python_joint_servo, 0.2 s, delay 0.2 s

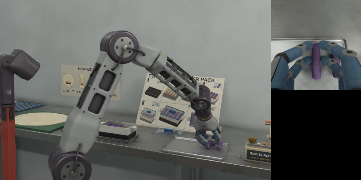R joints 45 17 108 46 32 8, 821 -366 31, 61 -7 -79, 0 -100 8, 11, tips 18 -14 146, 18 14 146, -18 17 147, -18 -17 147. Torso joints 192. Base. Camera -554 -595 432, 91 38 -14, 39 -92 3
arm.servo_j([0.786, 0.302, 1.888, 0.805, 0.561, 0.142])
arm.gripper.move(0.011)
arm.move_thumb(0.018, -0.014, 0.146)
arm.move_index(0.018, 0.014, 0.146)
arm.move_middle(-0.018, 0.017, 0.147)
arm.move_ring(-0.018, -0.017, 0.147)
torso.move(0.192)
base.move(0.000, 0.000, 0.000)

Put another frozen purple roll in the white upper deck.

arm.servo_j([0.786, 0.293, 1.879, 0.787, 0.573, 0.164])
arm.move_thumb(0.018, -0.014, 0.147)
arm.move_middle(-0.018, 0.012, 0.146)
arm.move_ring(-0.018, -0.012, 0.146)
